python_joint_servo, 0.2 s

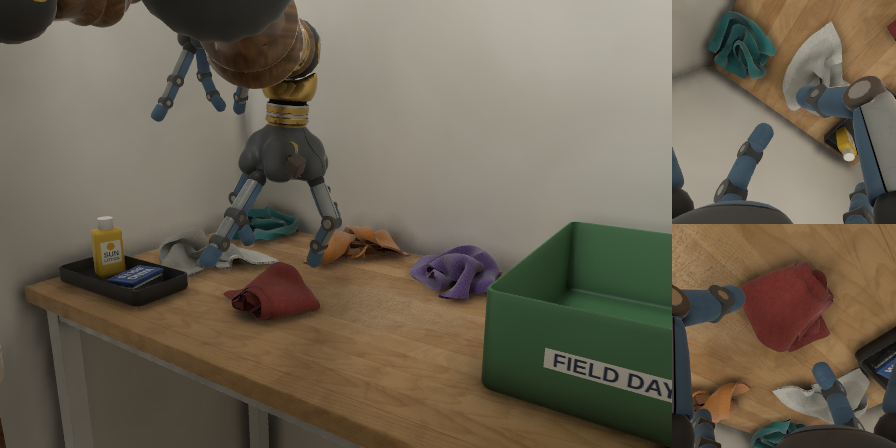R joints 12 -2 -41 92 4 -88 -59, 468 12 102, 0 10 -99, 3 99 10, 104, tips 0 -62 179, 146 0 158, 0 61 179, -146 0 157. L joints -46 13 54 108 -9 -103 63, 638 251 299, 21 0 -98, -25 -97 -6, 41, tips 0 30 179, 146 0 158, 0 -30 179, -144 0 160. Torso joints 689. Base. Camera -181 -481 339, 83 50 -25, 52 -86 0
right.servo_j([0.211, -0.028, -0.718, 1.610, 0.069, -1.538, -1.032])
right.gripper.move(0.104)
right.move_thumb(0.000, -0.062, 0.179)
right.move_index(0.146, 0.000, 0.158)
right.move_middle(0.000, 0.061, 0.179)
right.move_ring(-0.146, 0.000, 0.157)
left.servo_j([-0.797, 0.228, 0.935, 1.887, -0.160, -1.802, 1.107])
left.gripper.move(0.041)
left.move_thumb(0.000, 0.030, 0.179)
left.move_index(0.146, 0.000, 0.158)
left.move_middle(0.000, -0.030, 0.179)
left.move_ring(-0.144, 0.000, 0.160)
torso.move(0.689)
base.move(0.000, 0.000, 0.000)

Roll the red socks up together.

right.servo_j([0.196, -0.018, -0.733, 1.597, 0.054, -1.538, -0.967])
right.gripper.move(0.132)
right.move_thumb(0.000, -0.077, 0.179)
right.move_index(0.145, 0.000, 0.159)
right.move_middle(0.000, 0.076, 0.179)
right.move_ring(-0.145, 0.000, 0.158)
left.gripper.move(0.040)
left.move_ring(-0.147, 0.000, 0.157)
